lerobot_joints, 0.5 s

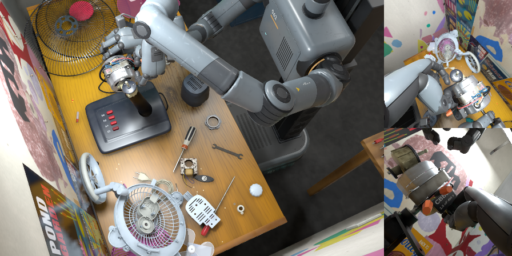R joints 33 12 -24 110 -27 -54 30, 678 -88 393, 84 -8 -54, 54 18 82, 0, tips 15 45 121, 24 50 124, 6 49 121, -14 43 56. L joints 113 43 -74 64 -88 107 -38, 606 24 458, 31 -43 -85, -2 -90 45, 3, tips 17 -32 107, 25 -60 109, 6 -44 75, -13 -40 67. Torso joints 594. Base. Camera 675 587 1384, -16 -35 -93, -94 33 4
{"right_j1.pos": 32.9, "right_j2.pos": 12.2, "right_j3.pos": -23.6, "right_j4.pos": 110.3, "right_j5.pos": -26.8, "right_j6.pos": -54.2, "right_j7.pos": 30.1, "right_grip.pos": 0, "right_thumb_x.pos": 15.1, "right_thumb_y.pos": 44.7, "right_thumb_z.pos": 121.4, "right_index_x.pos": 23.7, "right_index_y.pos": 49.8, "right_index_z.pos": 123.9, "right_middle_x.pos": 5.6, "right_middle_y.pos": 49.2, "right_middle_z.pos": 121.0, "right_ring_x.pos": -13.6, "right_ring_y.pos": 43.2, "right_ring_z.pos": 56.2, "left_j1.pos": 112.7, "left_j2.pos": 43.4, "left_j3.pos": -74.2, "left_j4.pos": 64.4, "left_j5.pos": -87.9, "left_j6.pos": 106.6, "left_j7.pos": -38.2, "left_grip.pos": 4, "left_thumb_x.pos": 16.7, "left_thumb_y.pos": -32.2, "left_thumb_z.pos": 107.3, "left_index_x.pos": 25.2, "left_index_y.pos": -60.4, "left_index_z.pos": 108.6, "left_middle_x.pos": 5.6, "left_middle_y.pos": -43.9, "left_middle_z.pos": 74.8, "left_ring_x.pos": -13.1, "left_ring_y.pos": -39.8, "left_ring_z.pos": 66.9, "t1.pos": 594.5, "forward.pos": 0.0, "left.pos": 0.0, "turn_left.pos": 0.0}

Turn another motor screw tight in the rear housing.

{"right_j1.pos": 33.1, "right_j2.pos": 12.2, "right_j3.pos": -23.7, "right_j4.pos": 110.6, "right_j5.pos": -26.6, "right_j6.pos": -54.7, "right_j7.pos": 29.8, "right_grip.pos": 0, "right_thumb_x.pos": 21.5, "right_thumb_y.pos": 72.5, "right_thumb_z.pos": 105.9, "right_index_x.pos": 22.7, "right_index_y.pos": 31.9, "right_index_z.pos": 114.8, "right_middle_x.pos": 5.6, "right_middle_y.pos": 40.6, "right_middle_z.pos": 115.7, "right_ring_x.pos": -13.4, "right_ring_y.pos": 42.6, "right_ring_z.pos": 56.5, "left_j1.pos": 103.7, "left_j2.pos": 43.0, "left_j3.pos": -66.0, "left_j4.pos": 54.0, "left_j5.pos": -70.1, "left_j6.pos": 107.2, "left_j7.pos": -16.9, "left_grip.pos": 4, "left_thumb_x.pos": 16.8, "left_thumb_y.pos": -32.2, "left_thumb_z.pos": 107.3, "left_index_x.pos": 25.3, "left_index_y.pos": -60.0, "left_index_z.pos": 108.7, "left_middle_x.pos": 5.6, "left_middle_y.pos": -43.9, "left_middle_z.pos": 74.4, "left_ring_x.pos": -13.3, "left_ring_y.pos": -40.2, "left_ring_z.pos": 66.3, "t1.pos": 594.7, "forward.pos": -0.1, "left.pos": 0.0, "turn_left.pos": 0.0}
